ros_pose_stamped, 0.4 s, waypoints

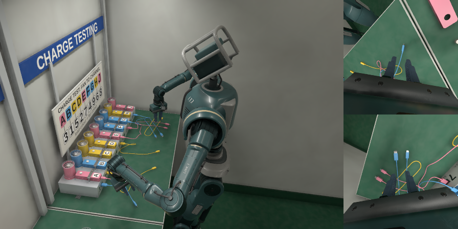R 329 -324 117, 0 -1 -100, 74 67 0, 25. L 353 298 112, -20 -20 -96, 70 66 -28, 25. Base. Camera 111 1105 1068, 8 -84 -53, -99 -13 6
right_pose: {position: {x: 0.3287, y: -0.3236, z: 0.1173}, orientation: {x: 0.404, y: 0.915, z: -0.002, w: 0.001}}
right_gripper: {position: 0.0253}
left_pose: {position: {x: 0.3532, y: 0.2985, z: 0.1125}, orientation: {x: -0.392, y: -0.909, z: 0.134, w: 0.052}}
left_gripper: {position: 0.0253}
base: {forward: 0.0000, left: 0.0000, turn_left: 0.000}

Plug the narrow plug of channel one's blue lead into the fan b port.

right_pose: {position: {x: 0.3029, y: -0.3593, z: 0.0954}, orientation: {x: 0.232, y: 0.973, z: -0.003, w: 0.001}}
left_pose: {position: {x: 0.3425, y: 0.3051, z: 0.0756}, orientation: {x: -0.297, y: -0.942, z: 0.151, w: 0.044}}
